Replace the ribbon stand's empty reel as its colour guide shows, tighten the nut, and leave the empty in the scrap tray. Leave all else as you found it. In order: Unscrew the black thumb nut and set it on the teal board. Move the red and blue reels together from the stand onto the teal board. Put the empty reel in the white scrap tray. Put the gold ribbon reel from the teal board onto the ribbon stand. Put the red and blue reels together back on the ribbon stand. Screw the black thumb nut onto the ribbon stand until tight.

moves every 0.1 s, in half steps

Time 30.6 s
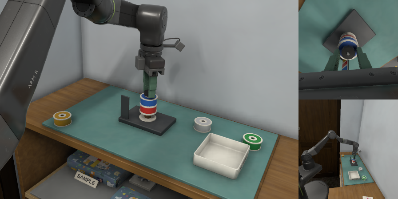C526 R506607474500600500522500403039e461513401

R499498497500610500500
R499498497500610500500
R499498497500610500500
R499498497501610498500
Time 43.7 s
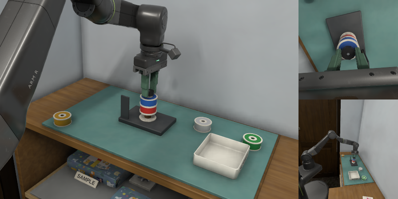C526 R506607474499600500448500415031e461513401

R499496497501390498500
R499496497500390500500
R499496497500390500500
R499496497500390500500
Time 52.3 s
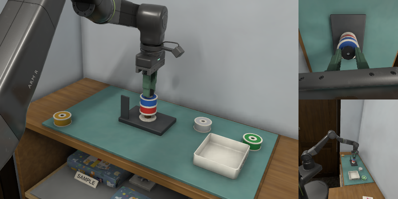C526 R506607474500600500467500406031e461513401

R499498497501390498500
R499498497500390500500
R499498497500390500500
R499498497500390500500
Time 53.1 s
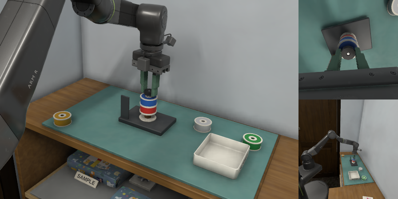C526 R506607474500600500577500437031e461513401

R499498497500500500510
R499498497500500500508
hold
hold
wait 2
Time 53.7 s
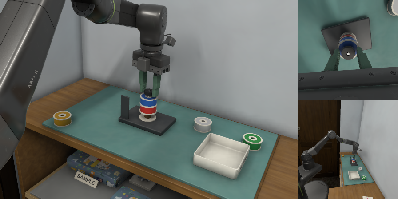C526 R506607474500600500577500437039e461513401

R499498497502508501500
R499498497502546501500
R499498497500588500500
R499498497500606500500
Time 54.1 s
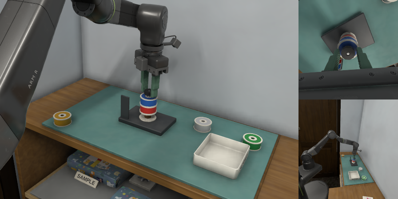C526 R506607474500600500551500414039e461513401

R499498497500610500500
R499496497500610500500
R499498497500610500500
R499498497500610500500
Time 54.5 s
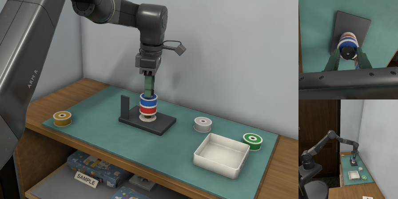C526 R506607474500600500470500404039e461512401

R499498497500610500500
R498498499500610500500
R498498499500608500500
R499498497500608500500
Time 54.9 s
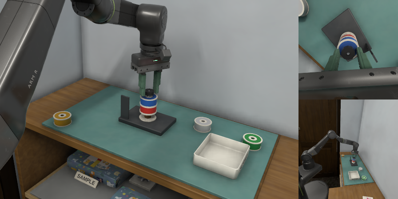C526 R506607474500600500409500458039e461512401

R499498497500610500500
R499498497500610500500
R499498497500610500500
R499498497500610500500
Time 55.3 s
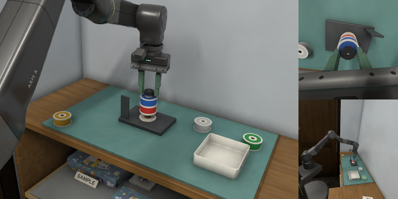C526 R506607474500600500404500529039e461513401

R499498497500610500500
R499498497502610501500
R499496497502610501500
R499496497500610500500
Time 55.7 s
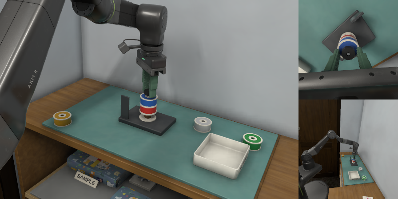C526 R506607474500600500468500595039e461512401

R499498497500610500500
R499498497500608500500
R499498497500608500500
R499498497500610500500
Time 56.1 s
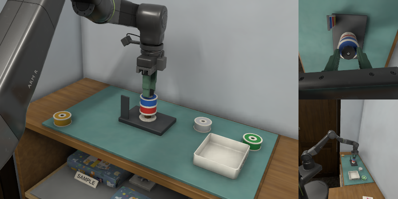C526 R506607474500600500548500588039e461513401

R499498497500610500500
R499498497500610500500
R499498497501602498500
R501498498501564498500
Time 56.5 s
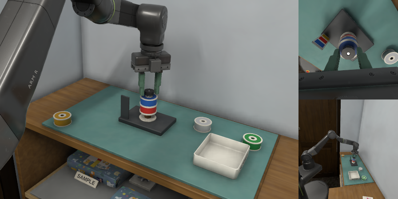C526 R506607474500600500597500525039e461513401

hold
R499498497
hold
R498498499500500500461
hold
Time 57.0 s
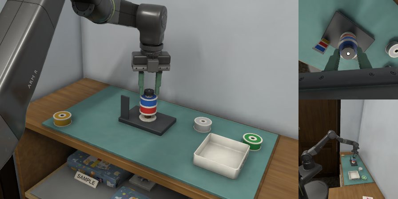C526 R506607474500600500599500516039e461513401

R499498497
hold
hold
hold
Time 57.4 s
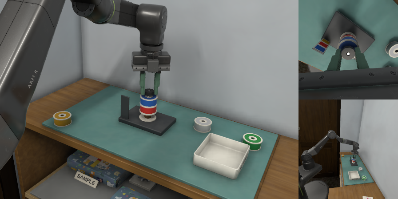C526 R506607474500600500599500516030e461513401

R499498497502492501500
R499498497502454501500
R499496497500414500500
R499496497500396500500
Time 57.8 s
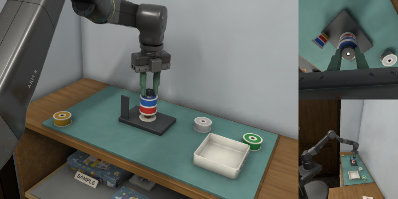C526 R506607474500600500588500548030e461512401

R499496497500394500500
R499496497500392500500
R499496497500392500500
R499496497500392500500
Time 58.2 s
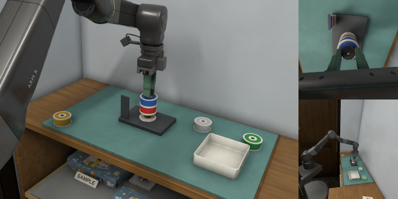C526 R506607474500600500535500594030e461512401

R499496497500392500500
R499496497500392500500
R499496497500392500500
R499494497500394500500
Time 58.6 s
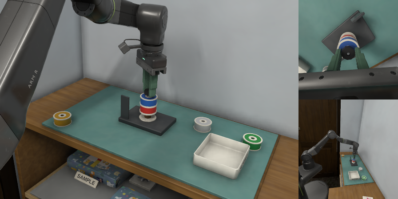C526 R506607474500600500455500589030e461512401

R499494497501394498500
R499494497501392498500
R499494497500392500500
R499494497500392500500
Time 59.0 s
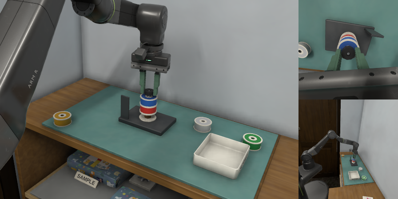C526 R506607474500600500404500528030e461512401

R499494497500392500500
R499494497500392500500
R499494497501392498500
R499494497501392498500
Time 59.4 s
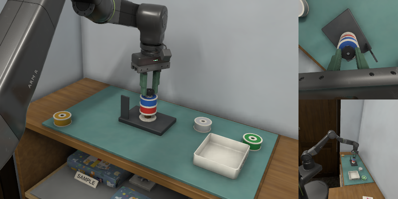C526 R506606474500600500420500440030e461512401

R499494497500392500500
R499498497500392500500
R499498497500394500500
R499498497500394500500
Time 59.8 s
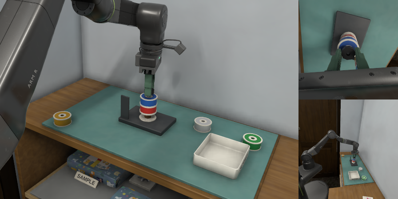C526 R506606474500600500489500401030e461512401

R499498497500400500500
R499498497500438500500
R499498497500478500500
hold
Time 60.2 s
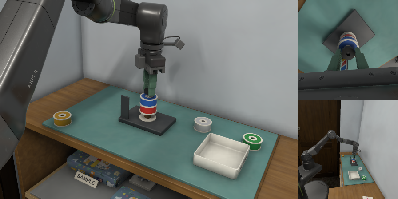C526 R506606474500600500536500407030e461512401

hold
R499490497
R499482497
R499476497
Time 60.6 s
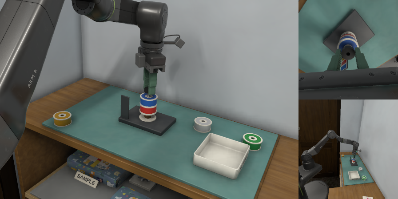C526 R506604474500600500536500407030e461512401

R499476497
R499484497
hold
hold
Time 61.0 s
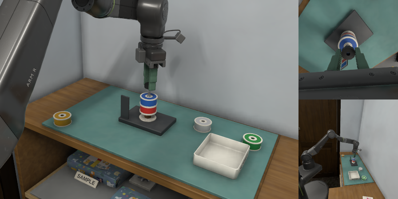C526 R506601474500600500536500407030e460511400

R485492484500498500500
R470488469
R451504449501496498500
R438530434500494500500
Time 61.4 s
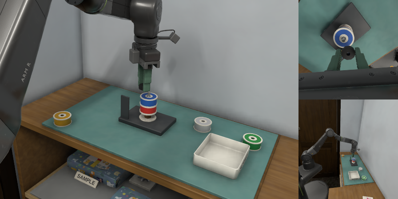C526 R500601468500600500538500407030e457505395

R434544428500492500500
R435550431500494500500
R445562442500494500500
R458576457500494500500
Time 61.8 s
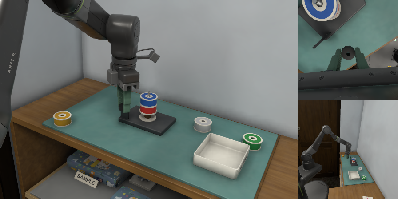C526 R488611455500600500542500409030e451498389

R478582477
R493576492500498500500
R499556497
R499534497
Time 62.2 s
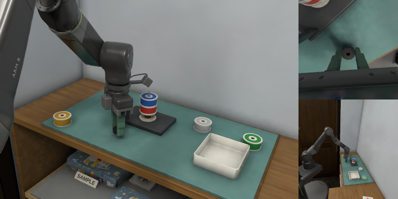C526 R484628451500600500544500410030e451504396

R499514497
hold
hold
R498500499500500500537
hold
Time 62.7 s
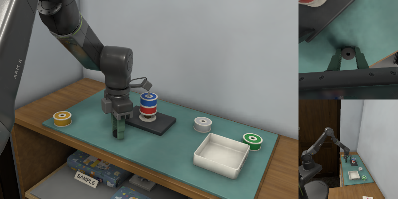C526 R484631451500600500544500410030e452505397

hold
hold
hold
hold
R501484498
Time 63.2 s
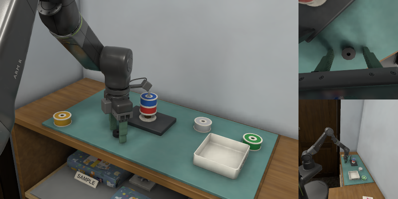C526 R484632451500600500544500410067e452505397

R501462498503498497500
R503436499505496494500
R505416502506494492500
R517410516508492486500
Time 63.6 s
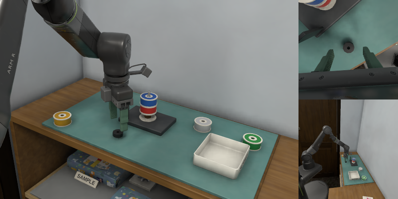C526 R484622451503600502546500411067e449498389

R532418530511488481500
R547434546514486480500
R559454558514486478500
R563472564515486476500
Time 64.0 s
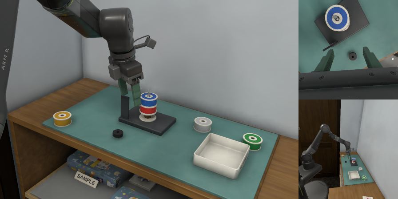C526 R493605460516598512554502416067e449495386

R562484566516486474500
R553488557514488478500
R540492542511490485500
R524494524507494490500
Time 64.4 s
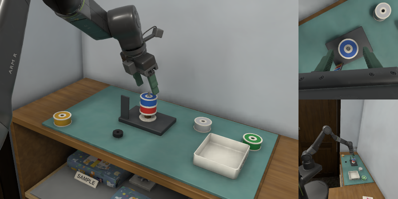C526 R505602473530592524562500422067e451499390

hold
hold
hold
hold
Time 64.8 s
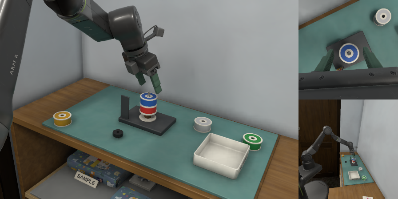C526 R507602475533591526564500423067e452500391

R501524498
R501550498
R501564498
R499562497
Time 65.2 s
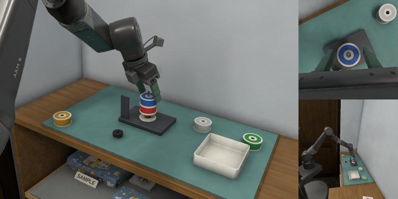C526 R508611476533591526564500423067e453503395

R497548497
R497530497502500501500
R499514497
hold
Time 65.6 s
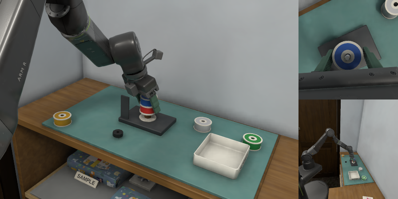C526 R507619475532591527564500423067e454507398

R499498497
hold
R499498497500500500483
hold
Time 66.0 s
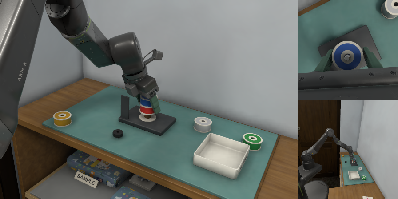C526 R507619475532591527564500423067e454507398

hold
hold
R499496497500498500500
R498496499500486500497
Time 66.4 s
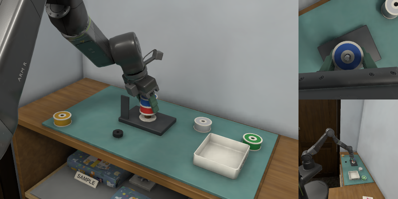C526 R507619475532591527564500423052e454507398

R498494499500474500500
R498480499500480500500
R498460499
R499436497
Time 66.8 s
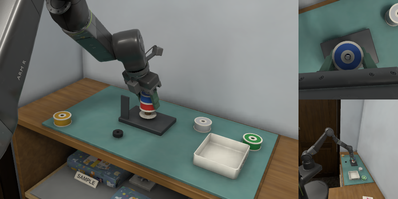C526 R507615476528591531573500432052e454504395

R499420497
R499426497
R499444497
R499470497
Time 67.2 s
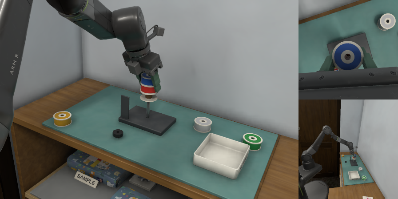C526 R507602476528591531573500432052e452499389

hold
hold
hold
R499520497
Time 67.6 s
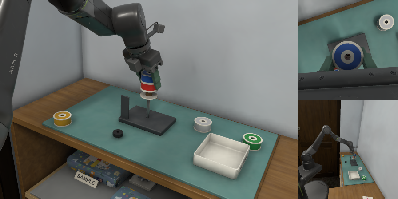C526 R507599476528591530573500432052e452498389

R499542497
R501558498
R499560497
R499556497
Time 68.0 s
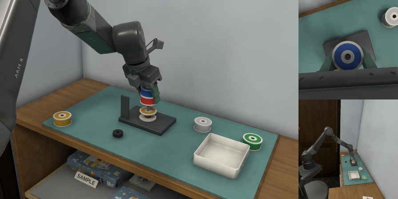C526 R507611476528591530573500432052e454503394

R499544497
R499530497
R499518497501502498500
R500508496501514498500
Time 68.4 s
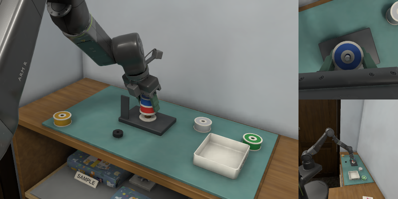C526 R507619476529591530573500432052e455506397

R500498496502526501500
R499486497502520501500
R498476499500506500500
R499474497
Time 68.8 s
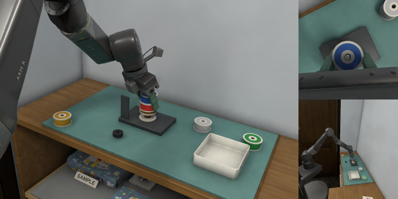C526 R507616475532591527564500423052e454506397

R499478497
R499486497
hold
hold
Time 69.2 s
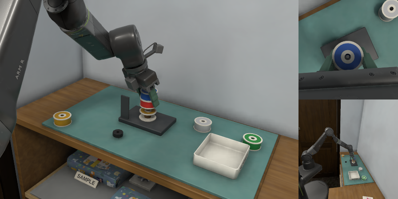C526 R507614475532591527564500423052e453505396

R499480497
R499460497
R499444497
R499440497
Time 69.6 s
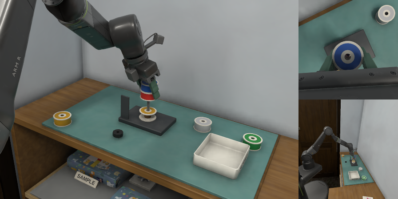C526 R507605475532591527564500423052e452502393

R499450497
R498464499
R488474508
R475482517500498500500
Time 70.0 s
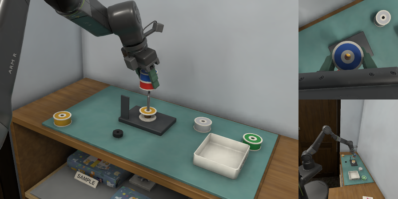C526 R506598477532591527564500423052e451499390

R455506532500494500500
R438530544500492500500
R428540551500492500500
R428540551500492500500
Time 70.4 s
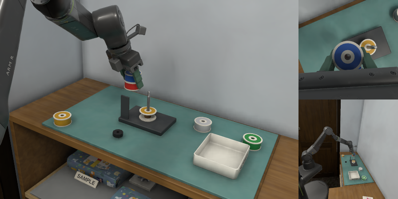C526 R492605487530591528568500427052e446503396

R431540550500492500500
R433544546502492501500
R442556540502492501500
R458568529500492500500
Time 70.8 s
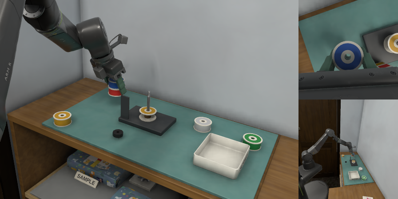C526 R479617497529591530573500431052e440511405

R478568514
R492558503
R499542497502498501500
R499526497
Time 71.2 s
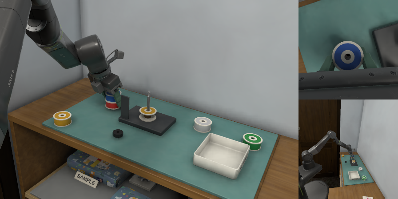C526 R477629498528591531574500433052e439518411

R499512497
hold
hold
R499498497500500500515
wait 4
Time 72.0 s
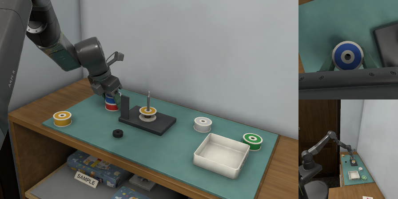C526 R477630498528591531574500433052e440519411

hold
hold
hold
R501492498
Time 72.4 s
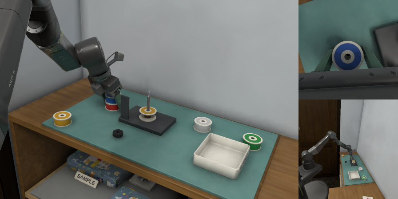C526 R477630498528591531574500433067e440519411

R501468498500502500500
R499438497
R500410496500502500500
R507398490500504500500
